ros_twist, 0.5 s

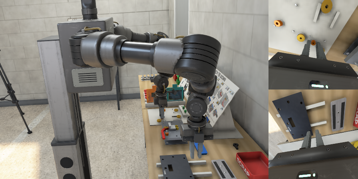R 440 -278 95, 0 0 -100, 100 1 0, 16. L 368 244 22, 0 0 -100, 10 -100 0, 21. Base. Camera 232 -1069 637, -1 95 -32, 100 -1 -6

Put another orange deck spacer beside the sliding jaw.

right_twist: {linear: {x: 0.000, y: 0.000, z: 0.000}, angular: {x: 0.00, y: 0.00, z: 0.00}}
right_gripper: {position: 0.016}
left_twist: {linear: {x: -0.001, y: 0.000, z: -0.010}, angular: {x: 0.00, y: 0.00, z: 0.00}}
left_gripper: {position: 0.000}
cmd_vel: {linear: {x: 0.000, y: 0.000}, angular: {z: 0.000}}
